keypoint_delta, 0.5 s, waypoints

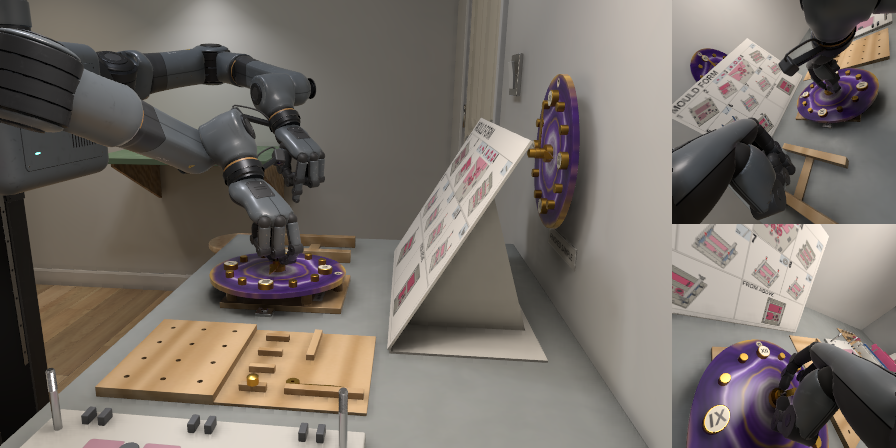R -93 274 823, 1 100 -1, 60 -2 -80, 3, tips 18 30 107, 25 55 109, 6 45 63, -14 42 57. L -73 211 1062, 0 100 0, -68 0 73, 0, tips 23 -44 81, 24 -48 124, 6 -44 75, -13 -40 67. Base. Camera 313, 0 25 97, 100 0 0

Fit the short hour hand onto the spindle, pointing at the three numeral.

R501517500501500497495500504t501516494i499486492m500500500r500499501 L503501500498501500498501500t500500500i500501500m500500500r500500500 B500500500
